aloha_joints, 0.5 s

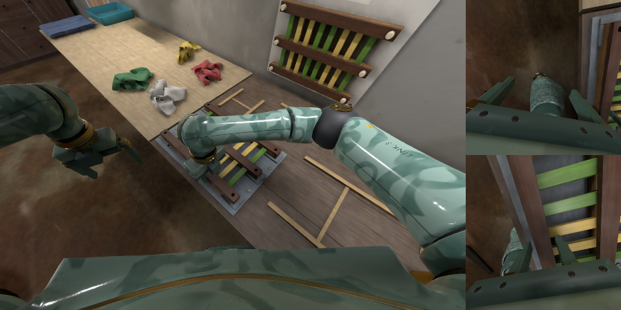R joints 80 2 -92 96 105 -108 84, 380 66 50, 1 0 -100, 70 -71 1, 46. L joints 67 74 -62 129 118 -114 113, 376 323 128, 0 0 -100, 39 -92 0, 110. Torso joints 296. Base. Camera 152 -2 518, 54 -2 -84, -3 -100 0
[1.161, 1.288, -1.082, 2.248, 2.066, -1.982, 1.973, 1.00, 1.400, 0.034, -1.613, 1.668, 1.835, -1.887, 1.467, 0.42, 0.296, 0.000, 0.000, 0.000]

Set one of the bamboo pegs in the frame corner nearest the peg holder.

[1.163, 1.288, -1.081, 2.249, 2.069, -1.983, 1.974, 1.00, 1.480, 0.208, -1.571, 1.859, 1.943, -1.940, 1.438, 0.39, 0.296, 0.000, 0.000, 0.000]
